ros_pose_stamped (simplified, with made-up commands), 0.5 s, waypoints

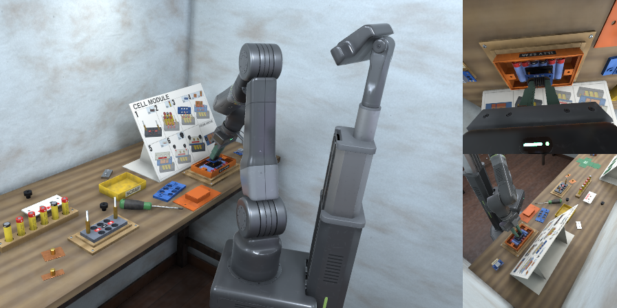R 284 -432 891, 39 -17 -91, 41 91 0, 21. Base. Camera 15 1059 1587, 12 -90 -41, -98 -17 8
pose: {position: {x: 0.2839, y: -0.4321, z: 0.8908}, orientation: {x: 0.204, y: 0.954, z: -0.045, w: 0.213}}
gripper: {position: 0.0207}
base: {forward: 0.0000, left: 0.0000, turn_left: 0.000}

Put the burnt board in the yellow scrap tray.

pose: {position: {x: 0.3122, y: -0.3997, z: 0.9303}, orientation: {x: 0.208, y: 0.954, z: -0.046, w: 0.212}}
gripper: {position: 0.0000}
base: {forward: -0.0004, left: 0.0000, turn_left: 0.000}
